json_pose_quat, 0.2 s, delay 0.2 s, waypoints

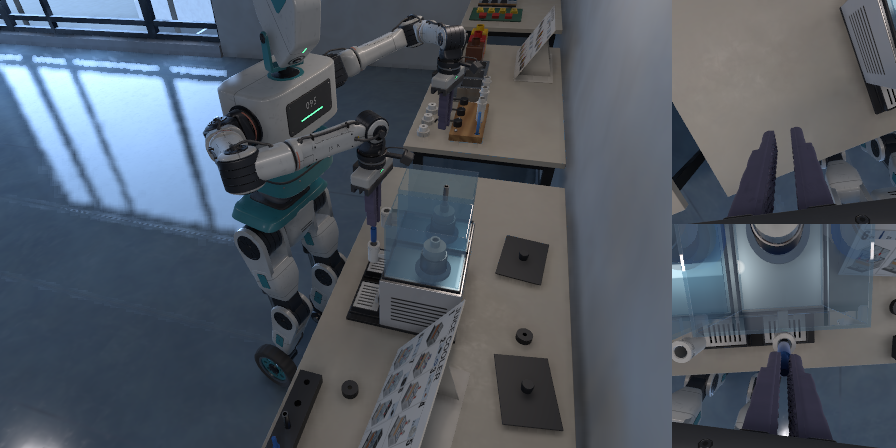R 436 -154 1048, 1 0 -100, 6 -100 0, 9. L 420 300 1100, 0 0 -100, 0 -100 0, 16. Base. Camera 922 -961 1809, -47 62 -63, 83 56 -6
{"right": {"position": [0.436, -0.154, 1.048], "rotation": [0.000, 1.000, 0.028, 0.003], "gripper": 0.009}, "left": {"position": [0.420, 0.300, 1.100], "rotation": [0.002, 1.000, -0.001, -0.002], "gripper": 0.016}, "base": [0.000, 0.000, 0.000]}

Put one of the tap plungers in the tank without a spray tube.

{"right": {"position": [0.436, -0.155, 1.038], "rotation": [0.002, 1.000, 0.024, 0.002], "gripper": 0.000}, "left": {"rotation": [0.007, 1.000, -0.002, -0.004]}, "base": [0.001, 0.000, 0.001]}
